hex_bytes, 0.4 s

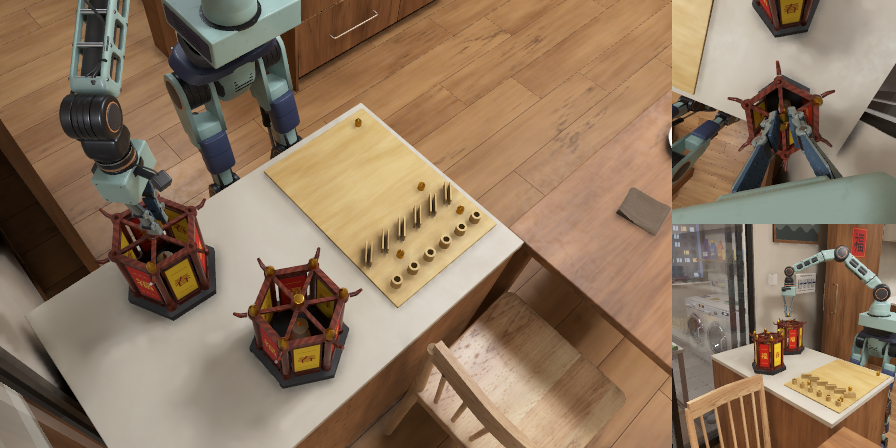R -300 915 561, 11 99 -2, -18 0 -98, 16. Base. Camera 1190, 4 85 52, 100 -4 0

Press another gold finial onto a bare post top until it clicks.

4ADA0F7E980C80E787EF7800800800
